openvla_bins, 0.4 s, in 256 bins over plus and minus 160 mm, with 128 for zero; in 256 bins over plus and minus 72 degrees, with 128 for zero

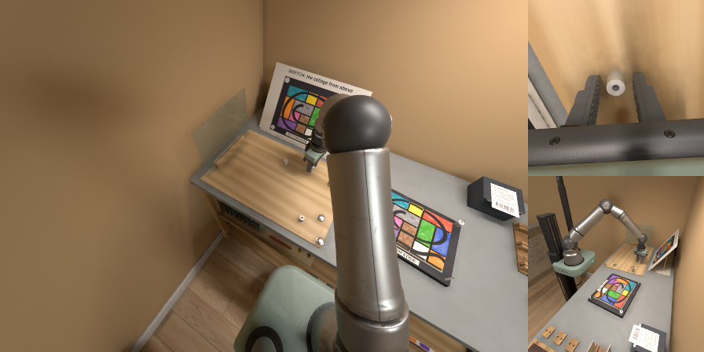R 204 -40 834, 0 57 82, -66 61 -43, 32. Base. Camera 690, 0 -57 -82

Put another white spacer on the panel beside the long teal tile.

128 128 128 127 128 128 1 128 128 128
